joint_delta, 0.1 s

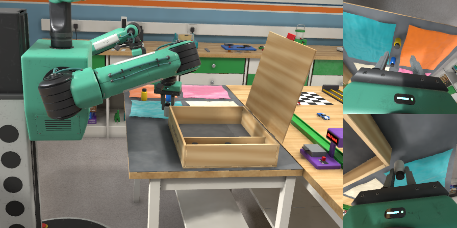R joints 106 -12 -105 85 -77 62 -157, 465 254 65, 6 21 -98, -95 32 1, 29. L joints 131 108 -107 120 -92 103 -168, 369 575 145, 21 -1 -98, 2 100 -1, 61. Torso joints 465. Base. Camera 211 -1446 628, 15 93 -33, 99 -14 5

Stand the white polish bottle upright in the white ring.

R527509534496527535488497 B500500500
